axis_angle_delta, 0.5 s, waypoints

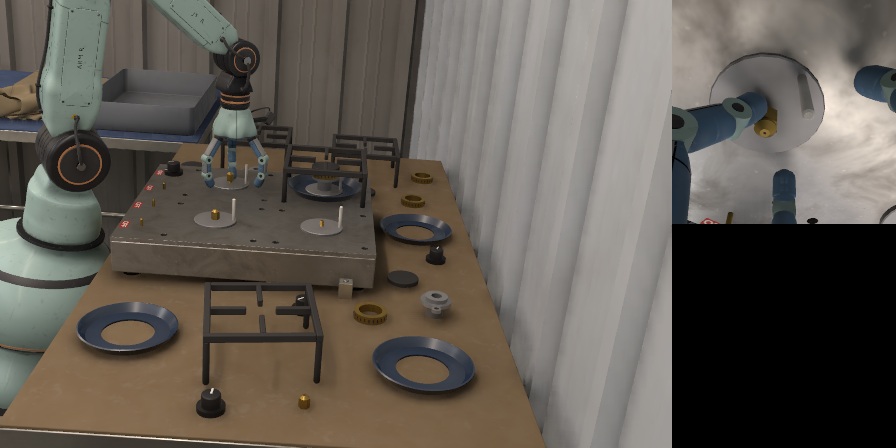R 249 147 102, 0 0 -100, 21 -98 0, 72, tips 0 -21 147, 48 28 147, -48 28 147. Base. Camera 450 -1466 659, 1 93 -37, 100 2 7

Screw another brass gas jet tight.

position: -1.0 -0.6 0.0; rotation: 0.00 -0.01 -1.00 46.6; gripper: 5.7; thumb: 0.0 1.0 -0.4; index: 0.0 0.0 0.0; middle: 0.1 0.0 0.0
base: 0.0 0.0 0.0
